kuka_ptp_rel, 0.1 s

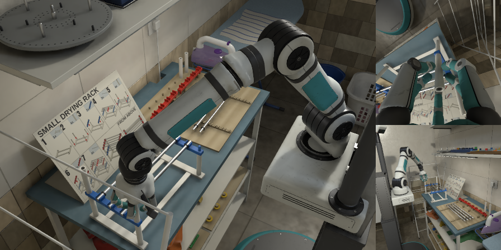R joints -55 30 91 -13 57 55, 440 458 1075, 18 -7 -98, 98 12 17, 32, tips 0 -24 146, 23 -7 146, 14 19 146, -14 20 146, -22 -7 146. Torso joints 746. Base. Camera -2 918 1921, 38 -64 -67, -86 -51 0

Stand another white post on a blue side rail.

PTP_REL {A1 0.03, A2 -0.39, A3 -0.29, A4 0.10, A5 0.65, A6 -0.20}
GRIP(32.4)
